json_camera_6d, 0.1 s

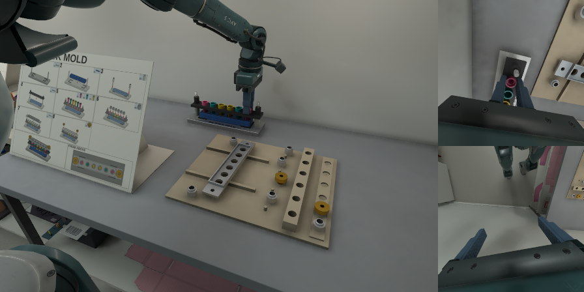R 61 6 -135, 0 84 54, 8 -54 84, 110. L 91 -118 835, 1 84 54, -40 50 -77, 21. Base. Camera 425, 0 -84 -54
{"right": {"position": [0.061, 0.006, -0.135], "rotation": [-0.997, -0.040, 0.071, 0.082, -0.539, 0.838], "gripper": 0.110}, "left": {"position": [0.091, -0.118, 0.835], "rotation": [0.915, 0.213, -0.342, -0.403, 0.495, -0.770], "gripper": 0.021}, "base": [0.000, 0.000, 0.000]}

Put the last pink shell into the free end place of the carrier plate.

{"right": {"position": [0.061, 0.006, -0.135], "rotation": [-0.997, -0.041, 0.071, 0.082, -0.539, 0.838], "gripper": 0.110}, "left": {"position": [0.091, -0.118, 0.835], "rotation": [0.913, 0.215, -0.346, -0.407, 0.494, -0.768], "gripper": 0.015}, "base": [0.000, 0.000, 0.000]}
